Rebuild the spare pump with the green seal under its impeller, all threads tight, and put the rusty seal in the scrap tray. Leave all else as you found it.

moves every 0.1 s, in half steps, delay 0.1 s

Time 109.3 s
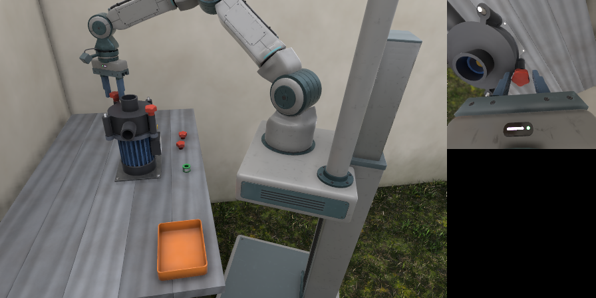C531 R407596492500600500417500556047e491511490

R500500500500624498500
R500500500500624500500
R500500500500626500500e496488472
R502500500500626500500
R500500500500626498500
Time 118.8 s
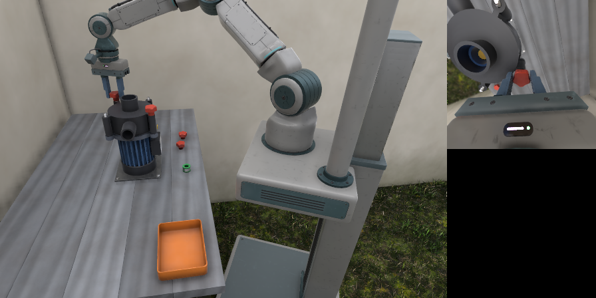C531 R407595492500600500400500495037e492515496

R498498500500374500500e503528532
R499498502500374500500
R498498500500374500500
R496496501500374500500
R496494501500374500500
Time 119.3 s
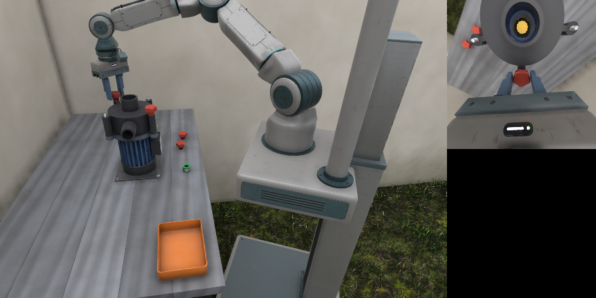C531 R407596492500600500459500409037e493521503

R496490501500388502500
R498490500500432502500e502514516
R498492500
R498496500500496500500
hold
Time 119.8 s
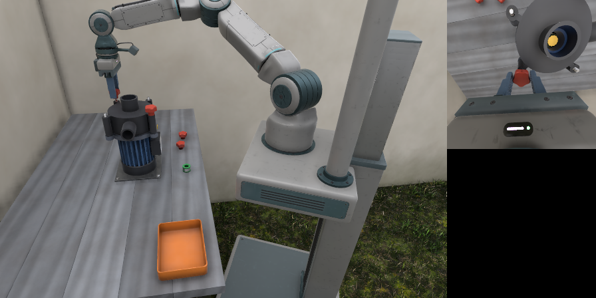C531 R407593492500600500509500400037e493524506

hold
hold
R503478503500514500500
R508460508500530500500
R524456531500554500500
R542474556500574500500
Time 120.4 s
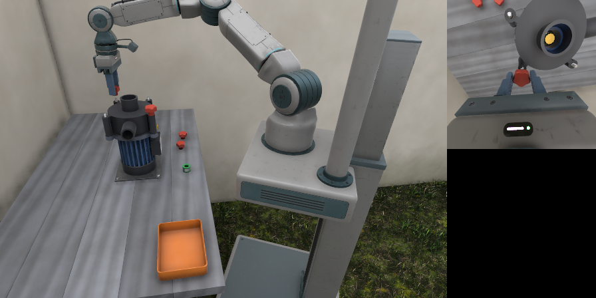C531 R408589493500600500496500400037e496520505

R558490583500596500500
R570506597500610498500
R573520602498618499500
R573532602500622500500e558478519
R570544599500622500500
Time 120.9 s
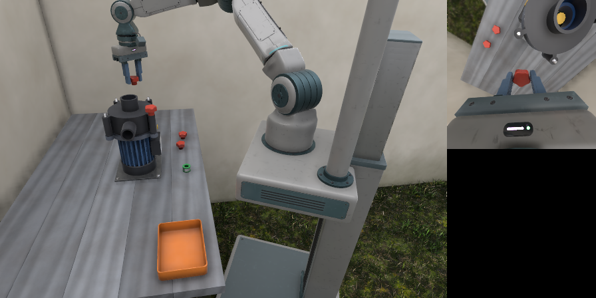C531 R423589515500600499419500441037e511511509

R569556593500622498500
R561574584500622498500
R555586576500622498500
R545600563500622500500
R539608555502622500500
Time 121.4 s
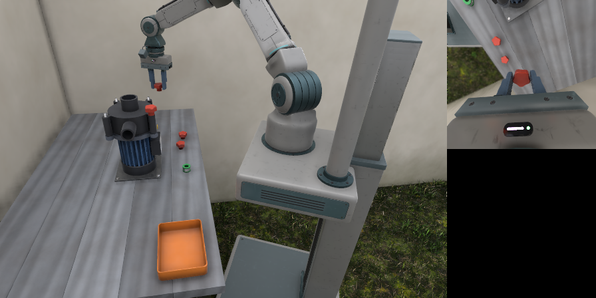C531 R439606537500600499409500542037e515512513

R532618542501622498500
R524622533500620498500e462546515
R518622523500618500500e458552514
R512618516502614500500e452552507
R506600507502598500500
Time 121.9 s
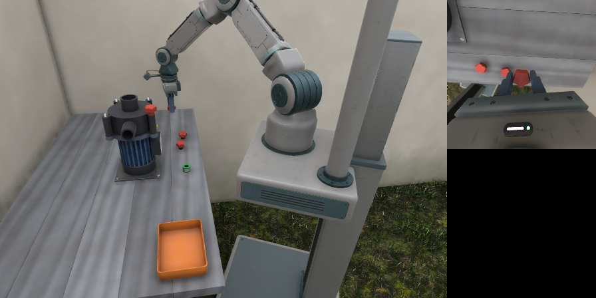C531 R446636546500600500491500600037e505523516

R503582503500578500500
R503562503500552500500
R502550500500532500500
R500536500
R500526500
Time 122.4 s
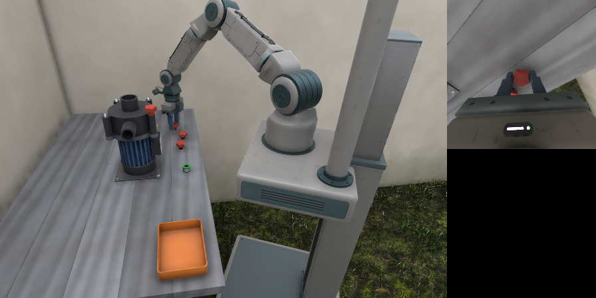C531 R447654547500600500542500591037e498532516

R500514500500500500500
hold
hold
R500500500
hold
hold
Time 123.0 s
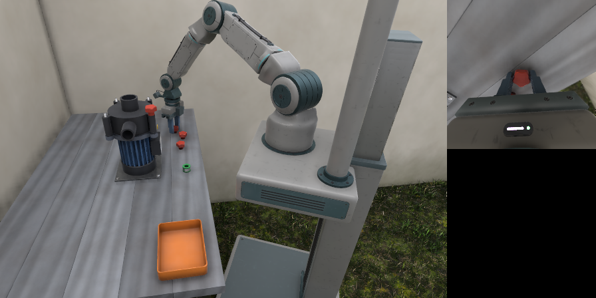C531 R447656547500600500543500590037e497533516

hold
R500500500500500500518
hold
hold
hold
R500492500
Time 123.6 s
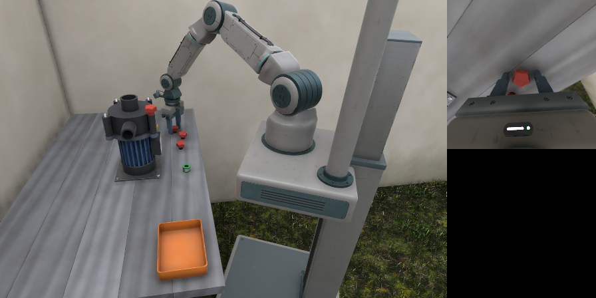C531 R447657547500600500543500590055e497533516

R500472500
R500448498500508500500
R499422496500526500500
R499400494500548500500
R500380490500568500500
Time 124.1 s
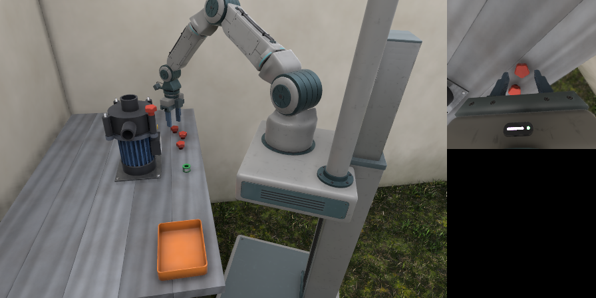C531 R446642546500600500557500582055e500523511

R500368484500580500500
R499364469500584498500
R498368457500584498500
R497374443500584498500
R498382431500586500500e526430418
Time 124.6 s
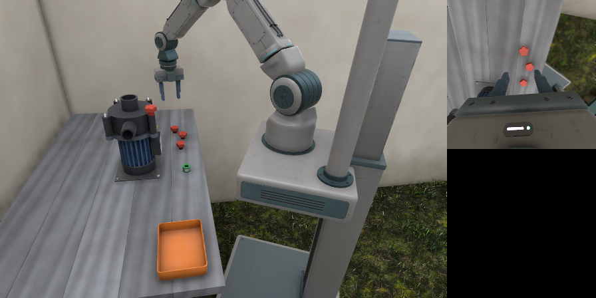C531 R446609538500600500597500524055e504502493

R497392415500586500500e530436417
R497406400500584498500
R496424386500584498500
R495440374500584500500
R494456368500586500500
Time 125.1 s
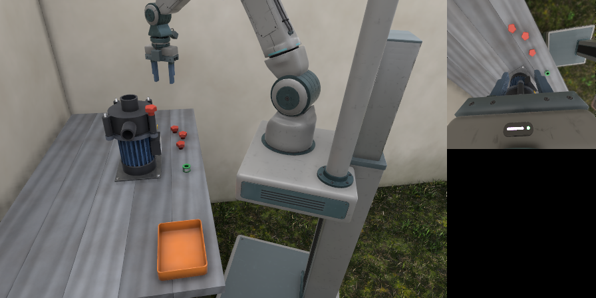C531 R445587512500600500588500452055e512488471

R495470364500586500500
R495484362500586498500
R496494366500582500500
R495504374500578500500
R496514392498568500500
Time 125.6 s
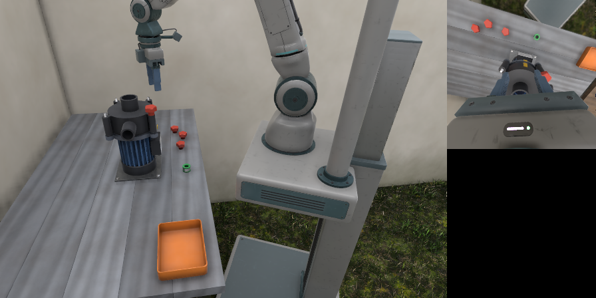C531 R444583478500600501535501406055e518482455

R498526418498556500500
R498538447500542500500
R500546475500524500500
R501548494
R500544502
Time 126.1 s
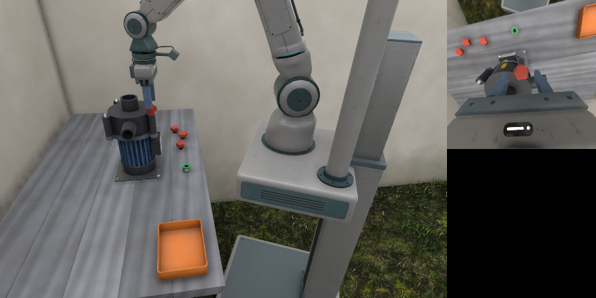C531 R444592465500600500504500400055e515484451

R500534502
hold
R500504500
hold
hold
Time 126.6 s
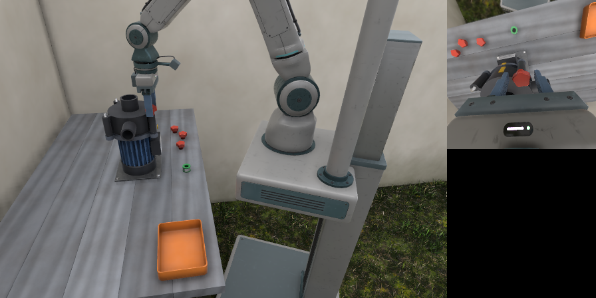C531 R444596466500600500505500400055e512485451

hold
R498500500
R498500499500500500472
R498500499
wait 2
R498500500500492500500
R498500500500452500500
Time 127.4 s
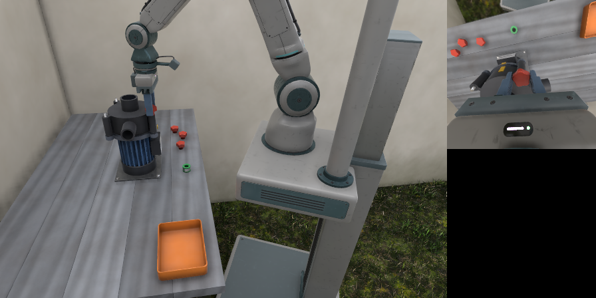C531 R443596466500600500505500400036e512485451

R498500500500408500500
R498498500500380500500e504500526
R498498500500374500500
R498498500500374500500
R498498500500374500500
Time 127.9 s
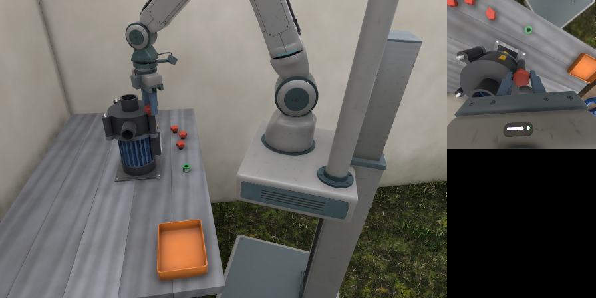C531 R443596466500600500578500437036e513485456

R498498499500374500500
R498498499500372500500
R498498499500374500500
R498498499500374500500
R498498499500374500500
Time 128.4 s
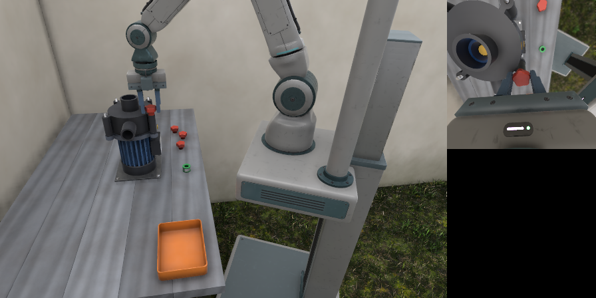C531 R443596466500600500592500539036e513485461

R498498499500374500500e503504530
R498498499500374500500
R498498499500374500500
R498498499500372500500
R498498499500372500500
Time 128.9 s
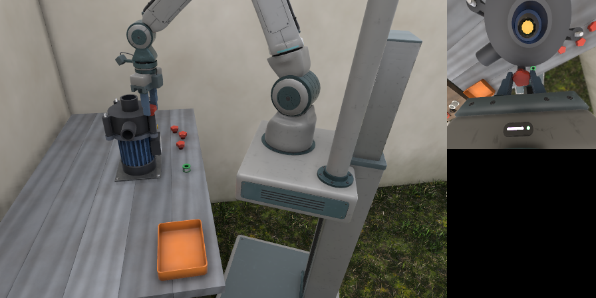C531 R443596466500600500509500600036e514486468

R498498499500374500500
R498498499500374500500
R498498499500374500500
R498498499500374500500e504512542
R498496499500374500500
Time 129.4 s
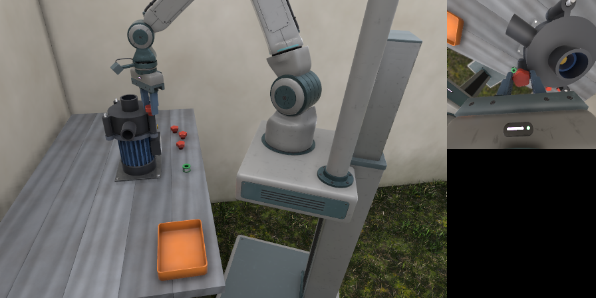C531 R443597466500600500416500554036e515488476

R498496499500374500500
R498496499500374500500
R498496499498374500500
R496496499498372500500
R496496499500372500500
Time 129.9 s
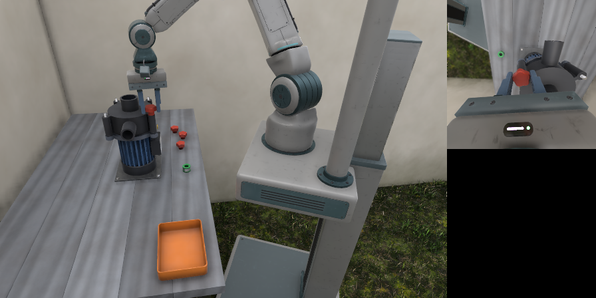C531 R443597466500600500413500451036e516492487

R496496499499374502500
R496496499499374502500e500536562
R496496499499374502500
R496494499499382502500
R496494499499422502500
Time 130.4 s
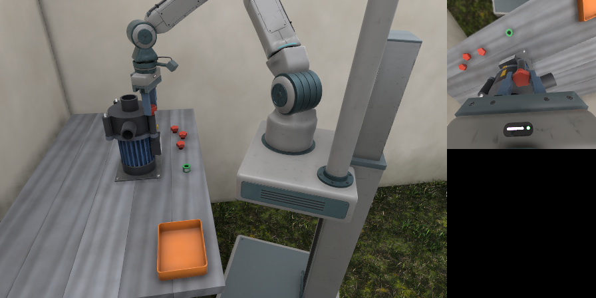C531 R444597466501600500503500400036e515501500

hold
hold
hold
R500500500500500500500
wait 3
R500500500500500500511
hold
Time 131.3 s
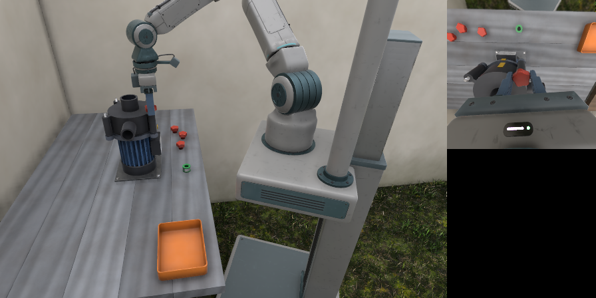C531 R444597466501600501526500403036e515502502

hold
hold
R500498500498518500500
R498496499498562500500
R496496499500604500500
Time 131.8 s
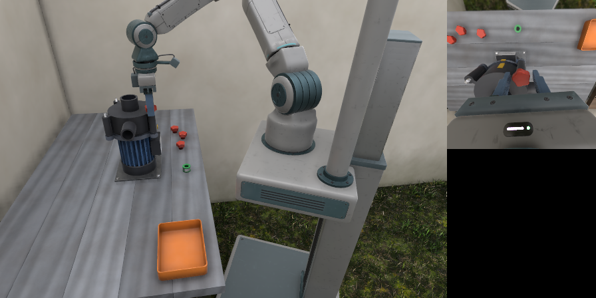C531 R443596466500600500509500400047e515500500

R498498499500622500500
R500500500500626500500
R502500500500626500500
R500500500500626498500
R500500500500626498500
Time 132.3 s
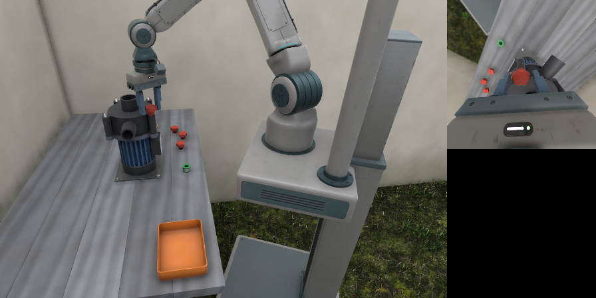C531 R443596465500600500416500445047e516492486

R500500502500626500500
R502500500502626500500
R500500498500626498500e496488464
R500500500500628498500
R500500502500628500500
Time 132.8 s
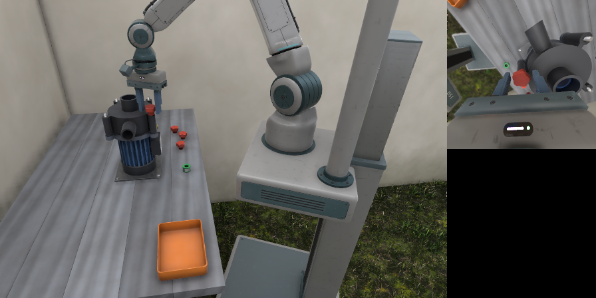C531 R443596466500600500413500550047e515488475

R502500500502626500500
R500500498500626500500
R500500500500626498500
R500500502500626498500
R500498500500626500500e497496480
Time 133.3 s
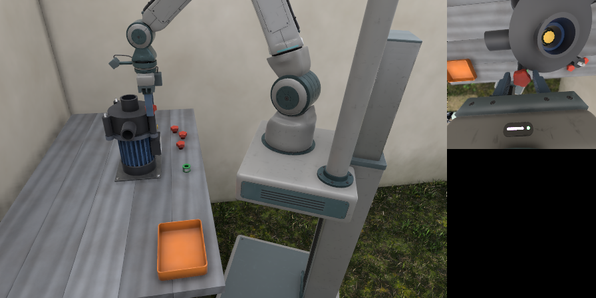C531 R443596466500600500505500600047e514486466

R500500500500626500500
R502500501500626500500
R500500500500626500500
R500500500502626500500
R500500500502626500500
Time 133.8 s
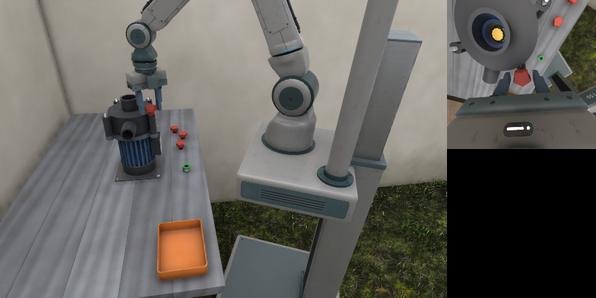C531 R443596466500600500591500541047e513485461

R500500500500626500500
R500500500500626500500
R502500500500628500500
R500500500500628500500
R500500500500626500500e499500486
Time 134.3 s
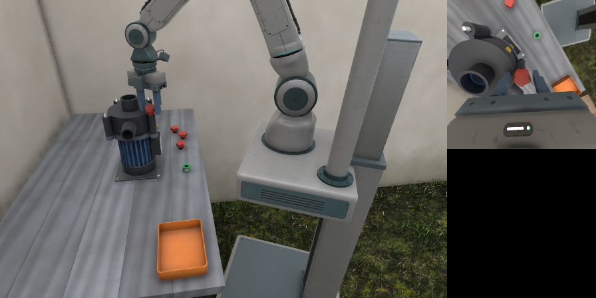C531 R443596465500600500578500437047e512485455

R500500502500608500500
R500500502500564500500
R502500500500522500479
hold
R500500500
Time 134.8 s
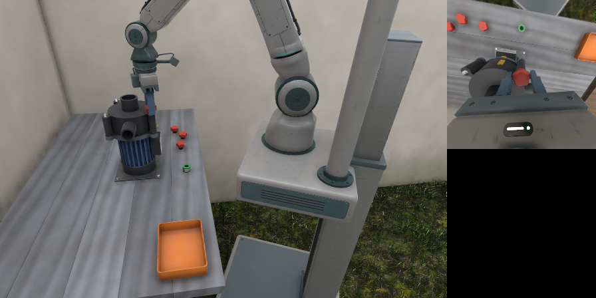C531 R443596466500600500538500407037e512485453

hold
R500500500500480500500
R500500500500436500500
R500500500500394500500
R500500500500374500500
R500500500500370500500
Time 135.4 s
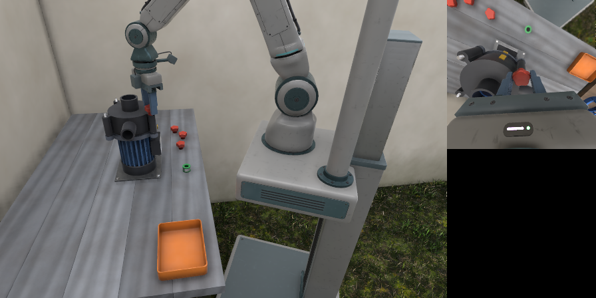C531 R443596465500600500578500437037e513485456

R500500500500370500500
R498500500500370500500
R498500500500370500500
R498500500498370500500
R498500500498370500500e505504530
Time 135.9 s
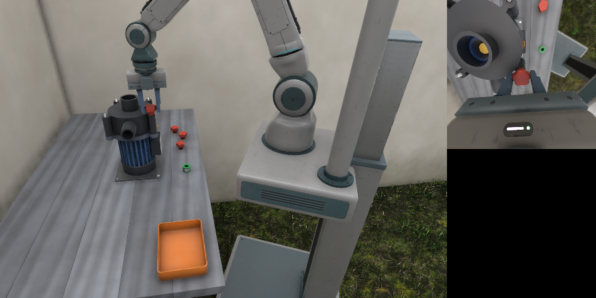C531 R443596465500600500590500543037e513485461

R498500500498370500500
R498500500498370500500
R498498500498370500500
R496498501498370500500
R496498501498370500500
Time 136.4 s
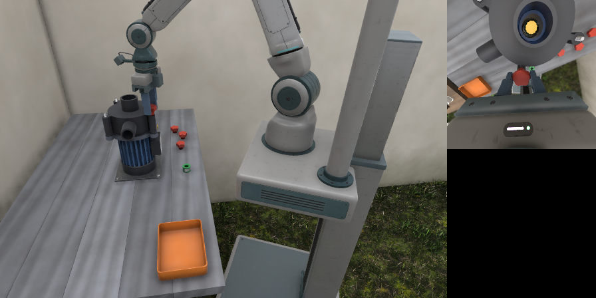C531 R444596466500600501500499600037e515486467

R496498499498370500500e503508538
R496498499498370500500
R496498499498372500500
R498498499498372500500
R498498499498370500500
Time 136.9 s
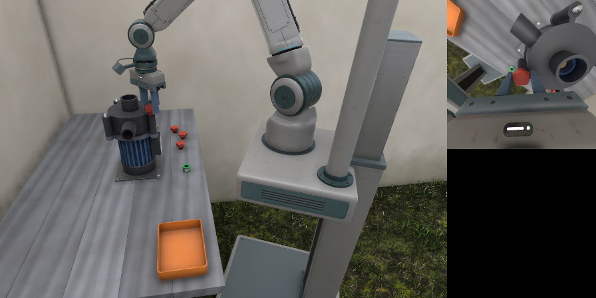C531 R443596466500600501410499544037e515488476

R498498499498370500500
R498498499500370500500e500522553
R498498499500370500500
R498496499500370500500
R498496499500370500500
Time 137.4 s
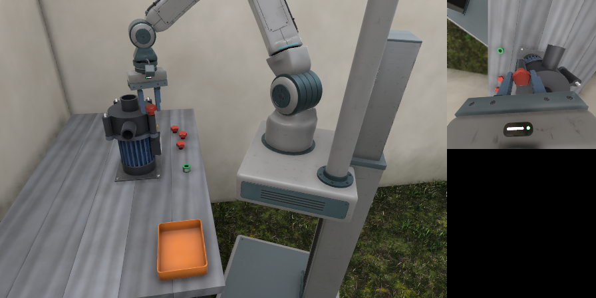C531 R443596466500600500422500437037e516493488

R498496500500370500500
R498496500500370500500
R498496500500370500500
R498496500500390500500e492558572
R498496500500436500500
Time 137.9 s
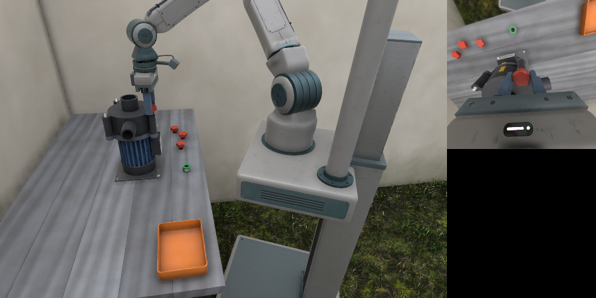C531 R443596466500600500523500403037e515503503

hold
hold
R500500500500500500500
hold
hold
hold
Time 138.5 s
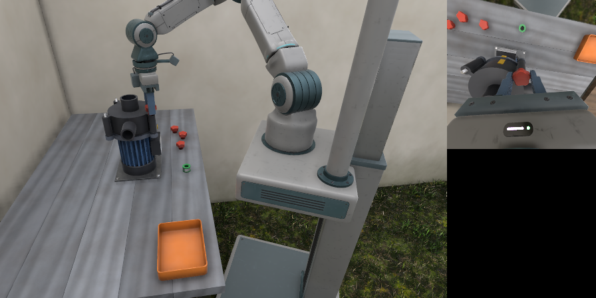C531 R443596466501600500540500408037e515506506

R500500500500500500511
hold
R500500500500502500500
R500498500500532500500
R498498500500580500500
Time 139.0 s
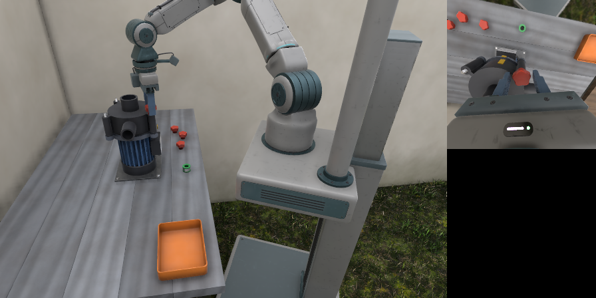C531 R443596466500600500534500406048e515505505

R498496500500614500500
R500498500500626500500
R502500500500628500500
R502500500500628500500
R500500500500628500500
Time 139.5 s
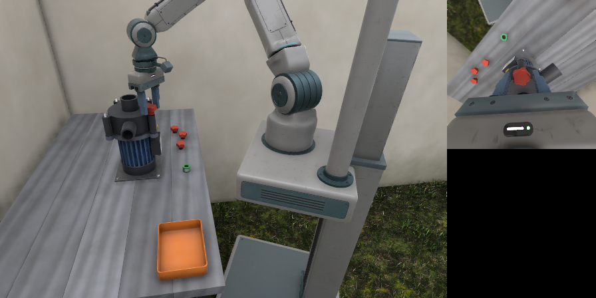C531 R443596466500600500435500424048e516494491

R500500500500628498500
R500500500500630498500e498480455
R500500500500630500500
R500500500500628500500
R500500500500628500500
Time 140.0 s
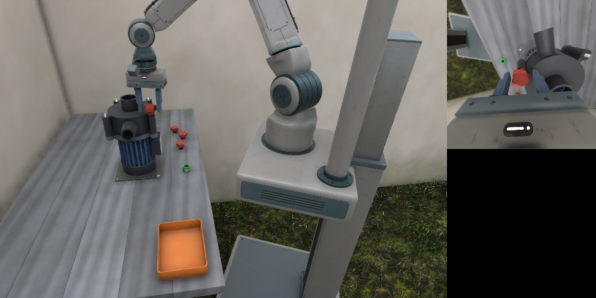C531 R443596466500600500403500526048e516489479

R500500500500628498500
R500500500500628498500
R500500500500628498500
R500500500502628500500
R502500500502628500500e498494474
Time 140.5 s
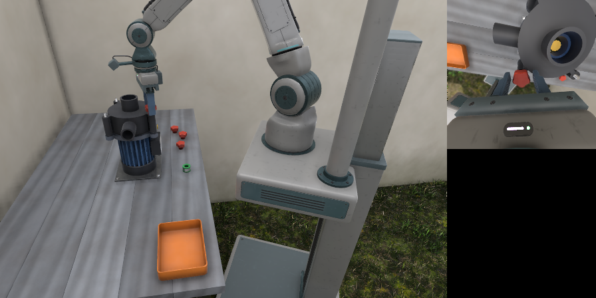C531 R443596466500600500481500598048e515486469

R502500500500628500500
R500500502500628500500
R500500502500628500500
R500500498500628500500
R500500500500628500500
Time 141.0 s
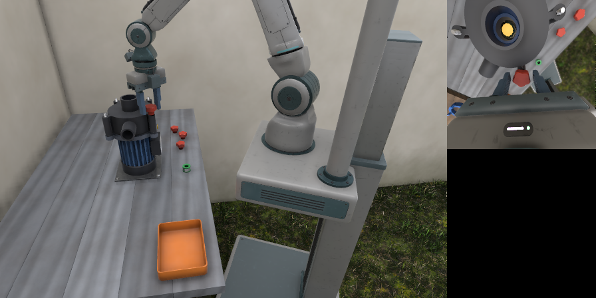C531 R443596466500600500580500560048e514485463

R500500500500628500500
R500500500500630500500
R502500500500630500500
R500500500500628500500e496500484
R500500500500628500500
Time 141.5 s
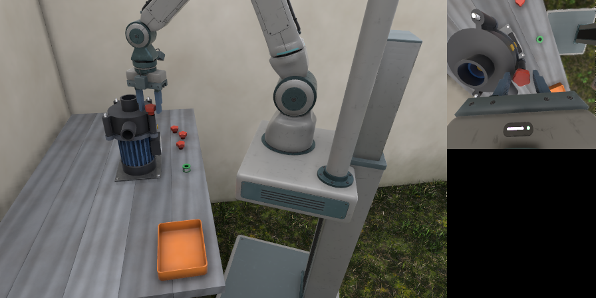C531 R443596466500600500589500454048e513485457

R500500502500628500500
R502500500500598500500
R502500500500550500479
R500500500
hold
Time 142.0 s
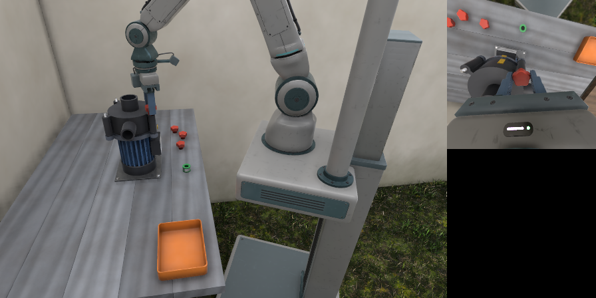C531 R443596466500600500541500409037e513484454

hold
hold
R500500500500468500500
R500500500500420500500
R500500500500384500500
R500500500500372500500
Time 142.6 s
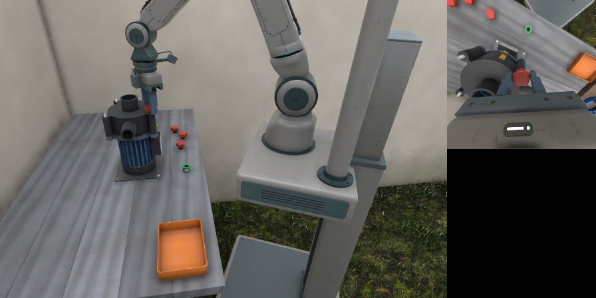C531 R443596466500600500577500437037e513485456

R500500500500370500500
R498500500500370500500
R498498500500370500500e502502528
R498498500500370500500
R498498500500370500500
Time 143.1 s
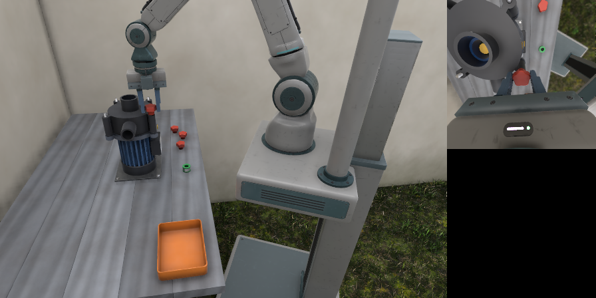C531 R443596466500600500590500543037e514485462

R498498500500370500500
R498498500498370500500
R498498500498370500500
R498498500498370500500
R498498500498370500500e504508536
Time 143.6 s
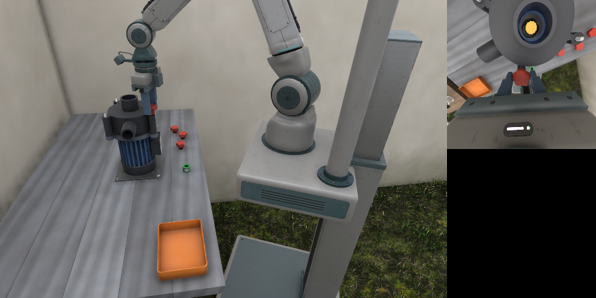C531 R443596466500600500500500600037e514486468

R498498500498372500500
R498498500498372500500
R498498499498370500500
R498498499498370500500
R498498499498370500500
